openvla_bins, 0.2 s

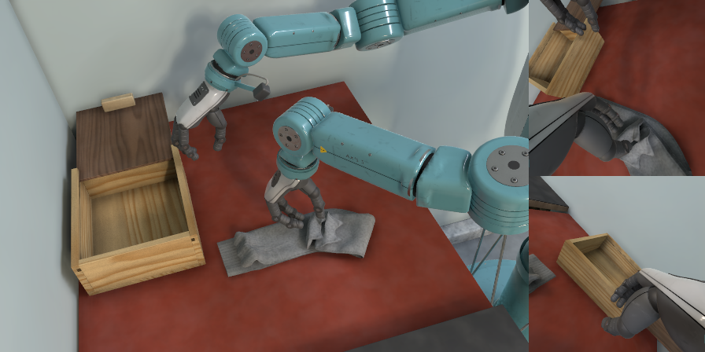R -113 -52 959, 9 69 72, -94 30 -18, 31, tips 15 24 124, 21 70 126, 4 69 125. L 78 70 897, 54 64 54, 82 -26 -51, 26, tips 15 -26 124, 21 -68 125, 4 -67 125. Base. Camera 1575, -9 -69 -72

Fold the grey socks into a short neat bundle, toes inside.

128 128 128 128 128 128 81 128 128 128 128 128 128 128 128 128 126 123 110 130 116 139 70 128 128 128 128 128 128 128 128 128 128 128 128
